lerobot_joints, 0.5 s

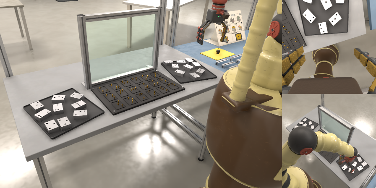R joints 10 15 23 105 0 37 -10, 535 -88 250, 0 0 -100, 0 -100 0, 132. Torso joints 358. Base. Camera -470 664 648, 80 -28 -54, -31 -95 4
{"j1.pos": 9.9, "j2.pos": 15.0, "j3.pos": 22.9, "j4.pos": 105.5, "j5.pos": -0.1, "j6.pos": 36.7, "j7.pos": -9.9, "grip.pos": 100, "t1.pos": 358.5, "forward.pos": 0.0, "left.pos": 0.0, "turn_left.pos": 0.0}

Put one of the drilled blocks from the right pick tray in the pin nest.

{"j1.pos": 10.0, "j2.pos": 14.1, "j3.pos": 23.0, "j4.pos": 106.3, "j5.pos": 0.0, "j6.pos": 36.3, "j7.pos": -10.1, "grip.pos": 100, "t1.pos": 358.5, "forward.pos": 54.4, "left.pos": -15.7, "turn_left.pos": 0.0}
